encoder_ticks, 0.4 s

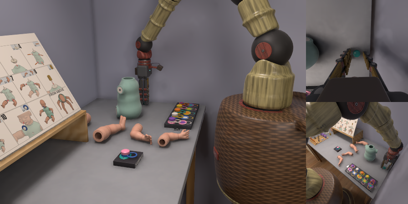R joints 48 30 31 78 0 41 -31, 453 -470 27, 0 1 -100, -30 -95 -1, 42. Torso joints 245. Base. Camera 460 936 437, -3 -96 -29, -100 4 -1
2596,2387,2406,2932,2050,2518,1698,42,245,0,0,2048

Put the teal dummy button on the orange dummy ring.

2595,2392,2407,2929,2050,2516,1698,15,245,0,0,2048
